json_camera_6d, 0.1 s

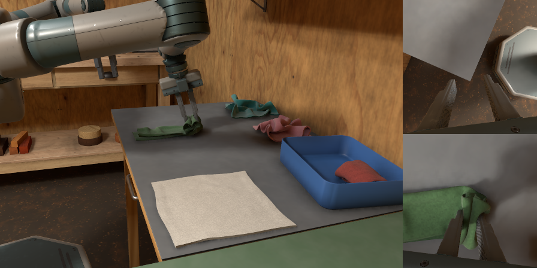R -30 -38 1144, 24 89 39, 95 -29 7, 23. L -354 -226 1314, 17 97 19, -64 25 -73, 50. Base. Camera 1203, 3 -94 -35
{"right": {"position": [-0.030, -0.038, 1.144], "rotation": [-0.177, -0.358, 0.917, 0.955, -0.289, 0.071], "gripper": 0.023}, "left": {"position": [-0.354, -0.226, 1.314], "rotation": [0.753, 0.001, -0.658, -0.637, 0.254, -0.728], "gripper": 0.050}, "base": [0.000, 0.000, 0.000]}

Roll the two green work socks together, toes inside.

{"right": {"position": [-0.034, -0.037, 1.142], "rotation": [-0.276, -0.346, 0.897, 0.914, -0.382, 0.134], "gripper": 0.023}, "left": {"position": [-0.354, -0.226, 1.314], "rotation": [0.753, 0.001, -0.658, -0.637, 0.255, -0.728], "gripper": 0.050}, "base": [0.000, 0.000, 0.000]}
